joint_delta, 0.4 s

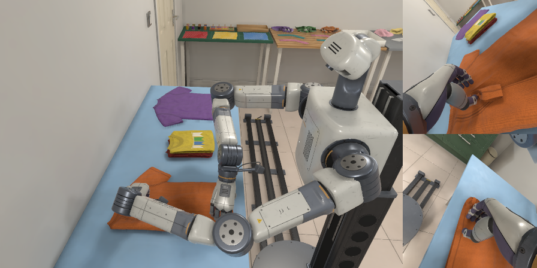R joints 85 13 -101 110 72 -57 22, 374 98 26, -4 -20 -98, 17 96 -21, 26, tips 15 26 124, 21 67 125, 4 67 125, -12 68 121, -28 70 109. L joints 66 20 -59 48 105 -70 -74, 674 78 26, 5 -20 -98, -5 98 -21, 30, tips 15 -24 124, 21 -69 126, 4 -69 125, -12 -70 121, -27 -71 109. Torso joints 608. Base. Camera 426 797 816, 5 -83 -55, -100 -6 1

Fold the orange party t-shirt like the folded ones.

R507507510510506498501501t500500500i500501500m500501500r500500500l500502500 L510505498514494493519502t500500501i500498500m500499500r500499500l500499500
